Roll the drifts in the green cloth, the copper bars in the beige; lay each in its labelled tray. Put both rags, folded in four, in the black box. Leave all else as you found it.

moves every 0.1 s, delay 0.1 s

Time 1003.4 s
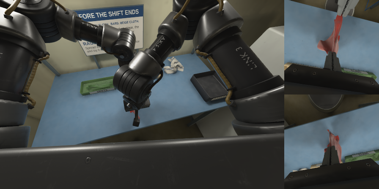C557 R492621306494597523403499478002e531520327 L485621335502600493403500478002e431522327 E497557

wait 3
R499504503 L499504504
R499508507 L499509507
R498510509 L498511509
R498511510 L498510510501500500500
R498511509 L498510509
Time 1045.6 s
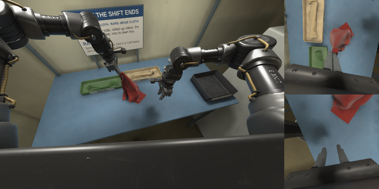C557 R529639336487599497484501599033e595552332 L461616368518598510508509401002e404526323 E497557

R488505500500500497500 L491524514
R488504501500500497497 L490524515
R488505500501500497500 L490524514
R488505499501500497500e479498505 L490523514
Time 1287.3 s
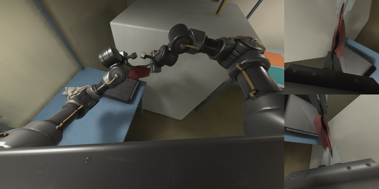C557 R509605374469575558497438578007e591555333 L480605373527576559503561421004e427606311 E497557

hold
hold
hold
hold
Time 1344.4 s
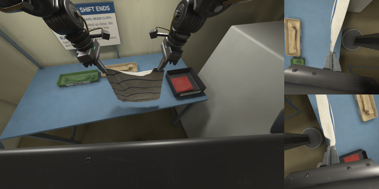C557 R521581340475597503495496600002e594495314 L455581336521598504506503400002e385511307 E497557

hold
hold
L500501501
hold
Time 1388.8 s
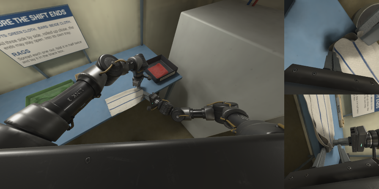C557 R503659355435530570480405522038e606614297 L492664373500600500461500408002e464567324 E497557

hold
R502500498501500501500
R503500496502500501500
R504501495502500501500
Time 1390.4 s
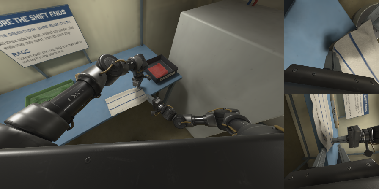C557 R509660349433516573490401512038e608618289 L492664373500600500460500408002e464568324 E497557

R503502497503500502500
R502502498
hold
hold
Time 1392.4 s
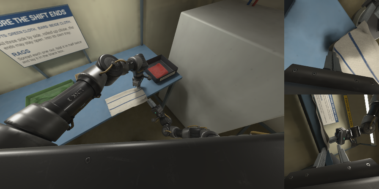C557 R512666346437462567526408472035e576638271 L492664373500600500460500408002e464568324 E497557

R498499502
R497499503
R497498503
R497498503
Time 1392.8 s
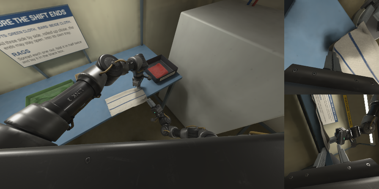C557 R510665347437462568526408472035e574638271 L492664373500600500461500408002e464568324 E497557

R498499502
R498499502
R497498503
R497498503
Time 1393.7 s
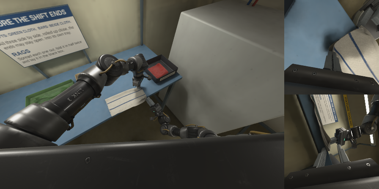C557 R509664348437462568526408472035e575638272 L492664373500600500460500408002e464568324 E497557

R506505494
R505504494500500500505
R505504494
R506504494
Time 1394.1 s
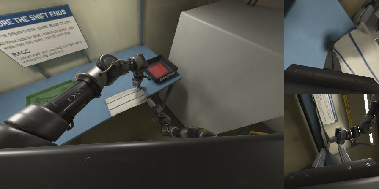C557 R512666346437462568526408472040e575638270 L492664373500600500460500408002e464568324 E497557

R507504494498500499500
R507505494496500497503
R508505493496500496500
R508506493496500496500
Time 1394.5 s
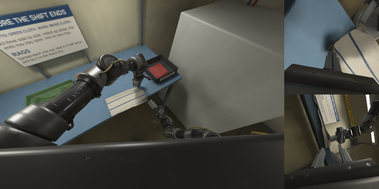C557 R515668343436467570523406476043e583637270 L492664373500600500460500408002e464568324 E497557

R508506493495500496500
R507505493495500496500
R504503495
hold
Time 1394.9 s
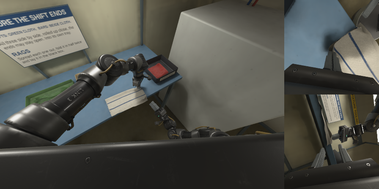C557 R518669340435474572518403481043e591635270 L492664373500600500460500408002e464568324 E497557

R500501500500499499500
hold
R500500500500500500500
hold
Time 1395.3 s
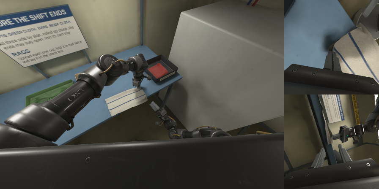C557 R518670340434475571517403482043e591635270 L492664373500600500460500408002e464568324 E497557

hold
hold
R498500501496500496507 L501500499
R497500501492500492511 L502500498
R497500501490500490500 L502500497
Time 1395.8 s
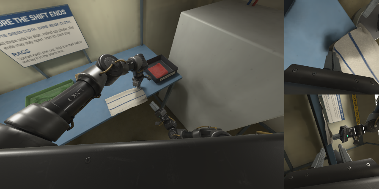C557 R517669341434480572514402485049e597632273 L493664373500600500460500408002e464567324 E497557

R496501500489500490505 L502501496
R496501500489500490500 L501501497
R496501500489499491506 L501501497
R496500501490499491500 L502500497
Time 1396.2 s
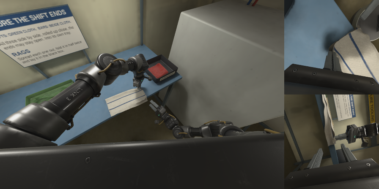C557 R515670341433501574499400501065e606625278 L493664372500600500460500408002e463567324 E497557

R497500501490500490504 L502500497
R497501500489500490500 L502500497
R497500499490499491500 L501501497
R498500499494499495500 L500501498
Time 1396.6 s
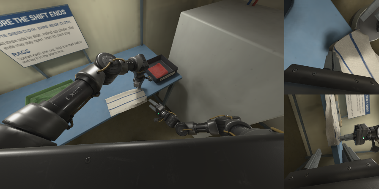C557 R514670341434522572485402516069e611620283 L494664370500600500460500408002e463566324 E497557

R499500500498500498500 L500500499
hold
hold
hold
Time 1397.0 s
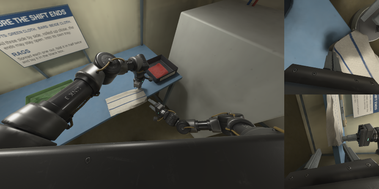C557 R514670341435527571482404520069e612619284 L494664370500600500461500408002e462566325 E497557

hold
R496501504
R492501509
R489501511499500499500
R489501511
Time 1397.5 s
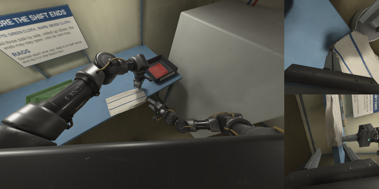C557 R512670343435526571482404520069e609619286 L494664370500600500460500408002e462566325 E497557

R490501510e490499511
R490501510500500500503
R490501510499500499500
R490501511
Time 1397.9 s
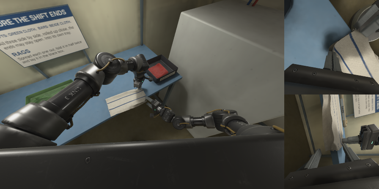C557 R507670348435528571481404520071e605619290 L494664370500600500460500408002e462566325 E497557

R490501511
R490501510
R489501510499500499500
R491501510499500499494
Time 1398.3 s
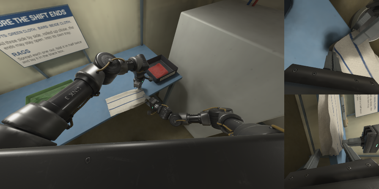C557 R503670352435529570480404521072e601620293 L494664370500600500460500408002e462566325 E497557

R495499506
R499497501500500500491
R502497498
R503498497500500500497
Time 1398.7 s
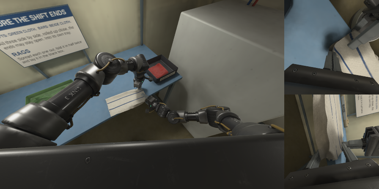C557 R501670354435530570480405522063e600619294 L494664370500600500460500408002e462566324 E497557

R502500496
R502500496
R503499496
R503499497500500500495
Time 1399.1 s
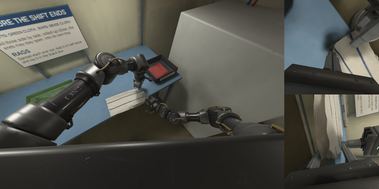C557 R502669353435530570480405522060e602619293 L494664370500600500460500408002e462566324 E497557

R503499497
R503498497500500500497
R502498497
R502498498
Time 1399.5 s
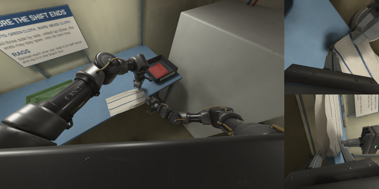C557 R504668352435530570480405522052e603619293 L494664370500600500460500408002e462566325 E497557

R502498497
R502497497500500500494
R502497498
R502497499500500500497
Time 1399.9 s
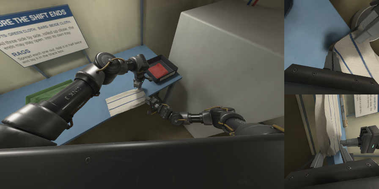C557 R504667350435530570480405522046e605618292 L494664370500600500460500408002e462566325 E497557

R501496499
R501496498500500500497
R501496498
R501496498500500500495
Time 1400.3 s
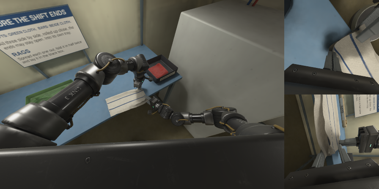C557 R505666350435530570480405522040e606617292 L494664370500600500460500408002e462566325 E497557

R501495499
R500495500500500500497
R500495500
R500495500
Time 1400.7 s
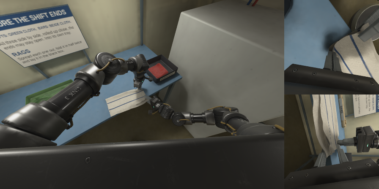C557 R505663350435530570480405522032e607617292 L494664370500600500460500408002e462566325 E497557

hold
hold
hold
R500502499500500500493
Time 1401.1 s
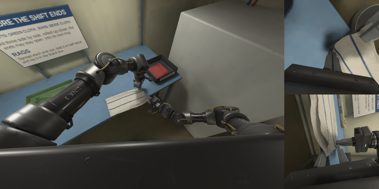C557 R505662350435530570480405522032e607616292 L494664370500600500460500408002e462566325 E497557

R501503499500500500487
R501503499
R501503499500500500493
R501503499
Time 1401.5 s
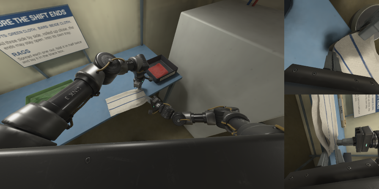C557 R506663349435530570480405522012e607617292 L494664370500600500460500408002e462566325 E497557

R501503499500500500495
R501503499
R500503498500500500495
R500503498
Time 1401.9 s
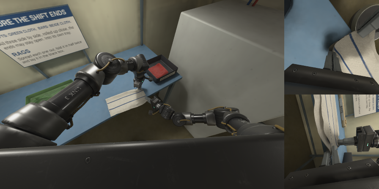C557 R506665349435530570480405522003e607617291 L494664370500600500460500408002e462566325 E497557

hold
R501502500
hold
hold
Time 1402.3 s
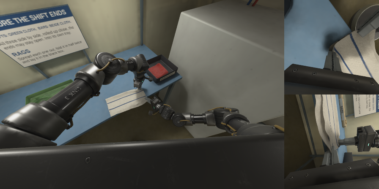C557 R506665349435530570480405522003e607617291 L494664370500600500460500408002e462566325 E497557

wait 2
R497493498502499496500e500495506 L497494498500503500500
R494485496505497492500 L494487497500506500500
R492481496505496490500 L493482497500508500500
R492482496505496490500 L492483496500508500500
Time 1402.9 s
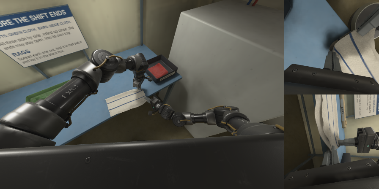C557 R505661348436532570472406518003e608615294 L493661369500600500455500410002e457561327 E497557

R493481497505497490500 L493483497500508500500
R493482496505497490500 L493484496500508500500
R490483495506495488500 L491485495500508499500
R487485494507493487500 L489485494500507499500
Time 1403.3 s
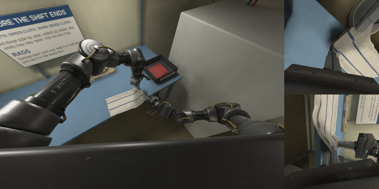C557 R502653346438537569457410509003e607612298 L490654368500600500445500417002e450553329 E497557

R486486493507493486500 L487486494500507499500
R487486493507494486500 L487486494501507498500
R487485493507493486500e489493515 L487485494501507498500
R487486493507493486500e488492516 L487486493501507499500
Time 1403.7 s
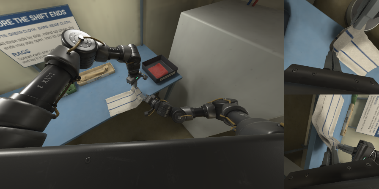C557 R496647343439542567440421495003e603610303 L485647365502600501437503423002e439547330 E497557

R488486494507493487500e487493515 L487486494501507499500
R487485493507493487500e486494514 L488486493500507499500
R487485493507493486500e484494514 L488485493500507499500
R487485493507493486500e482493514 L487485493501507499500
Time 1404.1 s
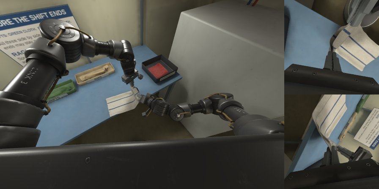C557 R491640340441547565426435480003e598607309 L479641362504600502429504430002e431540330 E497557

R488486493507494486500e482492515 L487485494501507498500
R487486494507493486500 L487487494501508498500
R486491493507493486500 L486492493501507498500
R485496493507492487500 L485497492502506497500
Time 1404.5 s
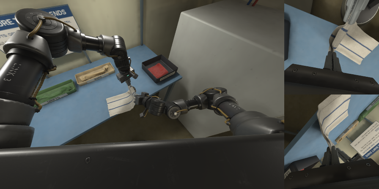C557 R486634338445552565417455466003e590603316 L474635360507600504422508438002e422535329 E497557

R485498492507492488500 L485498492503506496500
R485499492506492488500 L485498493503507496500
R484499491506491487500 L485499493503507496500
R485499491506491487500 L485499492503506496500
